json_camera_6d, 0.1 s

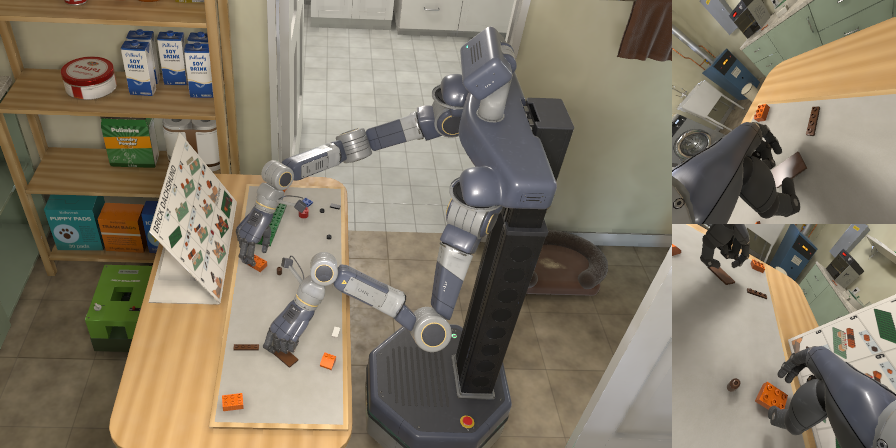R -219 87 1875, -4 73 68, -58 53 -61, 42, tips 15 18 124, 24 75 126, 7 75 126, -10 40 66, -21 39 59. L -128 301 1670, -4 73 68, 71 -46 53, 23, tips 17 -21 106, 16 -73 108, 6 -43 74, -10 -41 66, -21 -39 59. Base. Camera 2253, 4 -74 -67
{"right": {"position": [-0.219, 0.087, 1.875], "rotation": [0.812, 0.418, -0.408, -0.583, 0.534, -0.612], "gripper": 0.042, "thumb": [0.015, 0.018, 0.124], "index": [0.024, 0.075, 0.126], "middle": [0.007, 0.075, 0.126], "ring": [-0.010, 0.040, 0.066], "little": [-0.021, 0.039, 0.059]}, "left": {"position": [-0.128, 0.301, 1.670], "rotation": [-0.700, -0.506, 0.505, 0.714, -0.456, 0.532], "gripper": 0.023, "thumb": [0.017, -0.021, 0.106], "index": [0.016, -0.073, 0.108], "middle": [0.006, -0.043, 0.074], "ring": [-0.010, -0.041, 0.066], "little": [-0.021, -0.039, 0.059]}, "base": [0.000, 0.000, 0.000]}

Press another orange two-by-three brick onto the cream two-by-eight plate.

{"right": {"position": [-0.219, 0.086, 1.875], "rotation": [0.812, 0.418, -0.408, -0.583, 0.533, -0.613], "gripper": 0.042, "thumb": [0.015, 0.018, 0.124], "index": [0.024, 0.075, 0.126], "middle": [0.007, 0.075, 0.126], "ring": [-0.010, 0.040, 0.065], "little": [-0.021, 0.039, 0.058]}, "left": {"position": [-0.125, 0.316, 1.660], "rotation": [-0.711, -0.499, 0.495, 0.702, -0.460, 0.544], "gripper": 0.023, "thumb": [0.017, -0.021, 0.107], "index": [0.016, -0.073, 0.108], "middle": [0.006, -0.044, 0.073], "ring": [-0.010, -0.041, 0.066], "little": [-0.021, -0.039, 0.059]}, "base": [0.000, 0.000, 0.000]}
